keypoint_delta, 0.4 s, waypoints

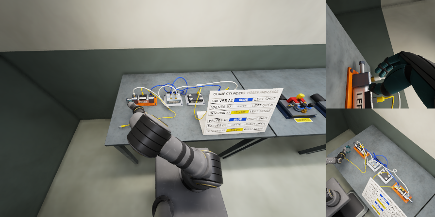R -197 597 465, -1 72 70, -79 -44 44, 25, tips 13 21 105, 20 58 106, 6 58 105. Base. Camera 1544, 0 81 59, 100 0 0

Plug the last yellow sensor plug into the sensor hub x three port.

R488485481455546415473543448t500500500i500500500m501500500 B500500500
